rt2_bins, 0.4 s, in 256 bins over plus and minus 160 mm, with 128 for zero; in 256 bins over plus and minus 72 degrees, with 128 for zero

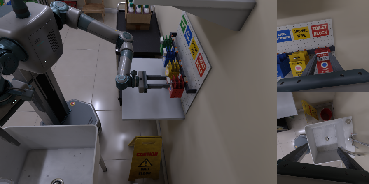R 387 -463 406, 0 0 -100, 0 -100 0, 128. L 818 56 253, 94 34 0, 34 -94 0, 49. Base. Camera 803 -638 974, -13 61 -78, 96 28 7

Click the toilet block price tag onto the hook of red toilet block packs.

0 128 128 128 128 128 128 0 130 129 128 128 128 128 177 128 128 128
